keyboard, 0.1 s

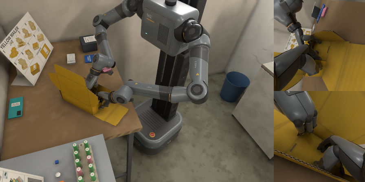R -229 924 839, 0 100 -1, -62 -1 -78, 42, tips 16 21 123, 27 79 125, 6 80 125, -13 40 67. L -167 912 738, -47 86 -20, 55 11 -83, 0, tips 16 -42 121, 24 -56 125, 6 -53 123, -13 -51 120. Base. Camera 1743, 4 72 69, 100 -5 0

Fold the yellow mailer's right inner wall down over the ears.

R> a1 r22 s1 z26 thumb 0 -5 -1 index 1 2 0 middle 0 2 0
